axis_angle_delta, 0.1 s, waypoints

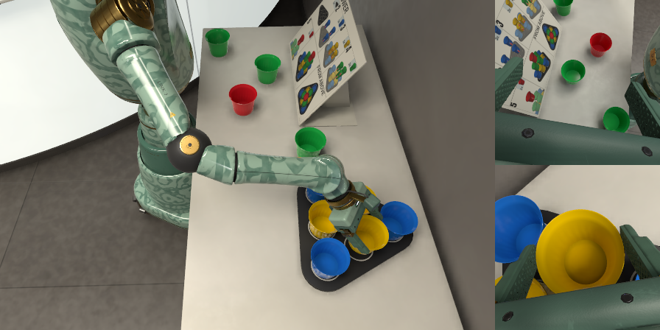R 563 -627 108, 57 -40 -72, -57 -82 0, 87. L 389 213 444, 4 -76 -65, -99 5 -11, 110. Base. Camera 248 -931 899, 4 55 -83, 100 -9 -1

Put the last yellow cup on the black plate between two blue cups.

right position: -0.3 -0.4 -0.3; rotation: -0.63 0.22 -0.74 0.7; gripper: 8.2
left position: -0.1 0.0 0.0; rotation: 0.20 -0.77 0.60 0.2
base: 0.0 0.0 0.0
